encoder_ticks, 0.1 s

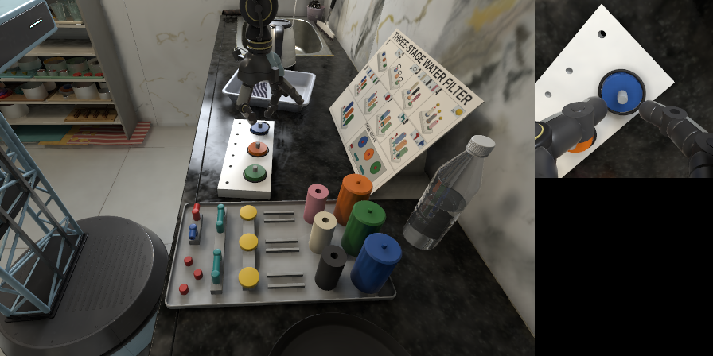R joints -14 46 -8 109 16 24 -39, 685 91 84, 3 2 -100, 83 55 3, 31, tips 0 -29 176, 30 123 159, 0 26 178, -30 123 159. Torso joints 625. Base. Camera 618 -618 516, 9 72 -69, 99 -10 3
1888,2575,1960,3289,2225,2319,1606,31,0,-29,176,30,123,159,0,26,178,-30,123,159,625,0,0,2048

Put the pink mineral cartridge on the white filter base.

1864,2577,1932,3290,2265,2321,1676,33,0,-29,175,30,125,157,0,27,178,-30,125,157,626,0,0,2048
